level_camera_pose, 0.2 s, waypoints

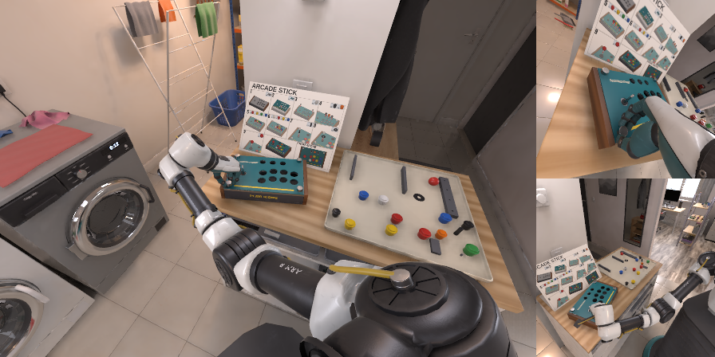R -131 535 546, 0 100 0, 75 0 66, 13, tips 15 34 123, 24 62 125, 6 61 125, -10 43 55, -22 42 51. Base. Head -38 42. Camera 611, 1 69 73, 100 -2 0
R467634386500600500575500566013t500500500i500500500m500500500r500500500l500500500 B500500500 E500500

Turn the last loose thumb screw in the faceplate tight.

R467634386500600500571500571000t500499500i500499500m501500500l501500501
